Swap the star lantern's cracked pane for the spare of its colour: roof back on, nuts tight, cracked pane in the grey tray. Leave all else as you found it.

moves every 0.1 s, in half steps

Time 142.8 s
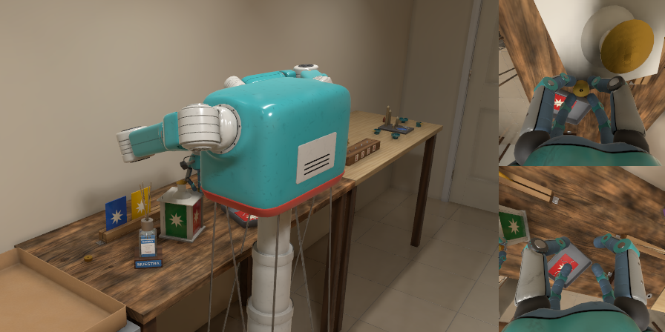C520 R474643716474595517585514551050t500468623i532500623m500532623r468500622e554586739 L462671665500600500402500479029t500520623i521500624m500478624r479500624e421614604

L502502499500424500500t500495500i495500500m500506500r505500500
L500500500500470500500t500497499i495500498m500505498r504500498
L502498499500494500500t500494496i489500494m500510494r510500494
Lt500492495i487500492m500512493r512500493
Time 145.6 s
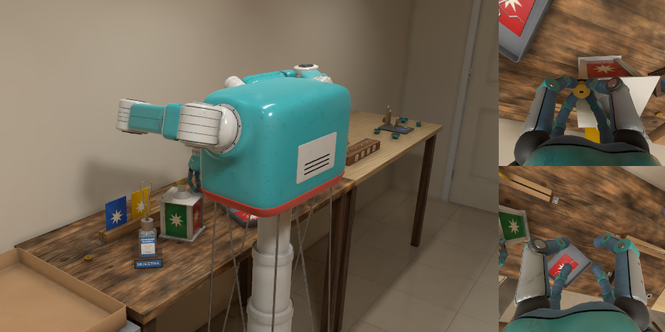C520 R474643716474595517585514551050t500468623i532500623m500532623r468500622e554586739 L462672665501600500534500406020t500516622i517500623m500483622r484500622e420596610

L499496498501612502500t500501500i501500500m500499500r499500500
L500494500498538501500t500502500i501500500m500498500r498500500
L500492500500444500500t500503500i502500500m500498500r497500500
L502490499500394500500t500503500i502500500m500498500r497500500
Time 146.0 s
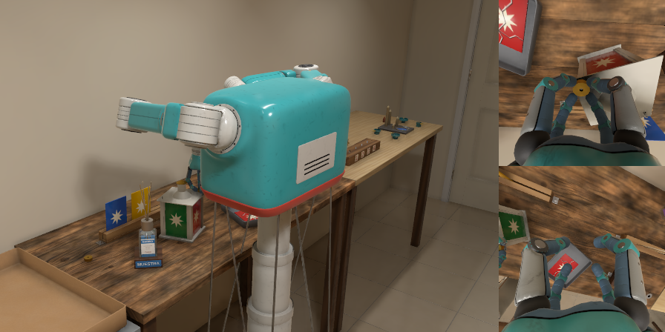C520 R474643716474595517585514551050t500468623i532500623m500532623r468500622e554586739 L462671665500600500532500405025t500519622i520500623m500481622r482500622e420594610

L502488499499382498500i501500499
L502492499499382498500e497514495
L501496497500382500500t500501500i502500500m500499500r498500500
L501498497500382500500t500501500m500498500r498500500
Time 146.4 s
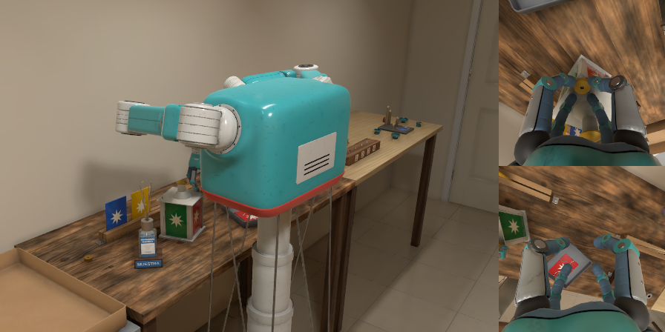C520 R474643716474595517585514551050t500468623i532500623m500532623r468500622e554587739 L462670665500600500594500465028t500521622i521500623m500479623r480500622e419596609

L502498499499382498500t500502501r498500501
L503498501499382498500r498500501
L502496499500382500500
L502498499500382500500
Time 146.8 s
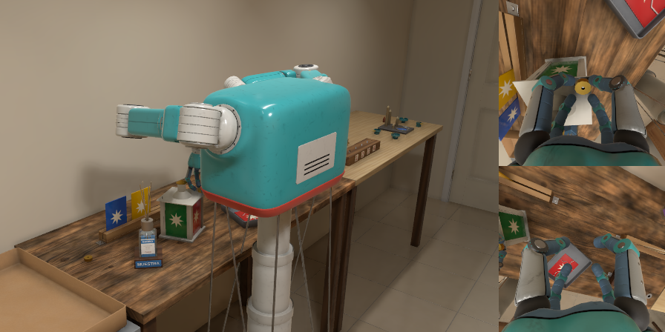C520 R474643716474595517585514551050t500468623i532500623m500532623r468500622e554586739 L462670665500600500586500552031t500523623i522500623m500478622r478500623e419599608

L503498498499382498500m500499501
L502498499499382498500
L502496499498382501500
L502498499498382501500
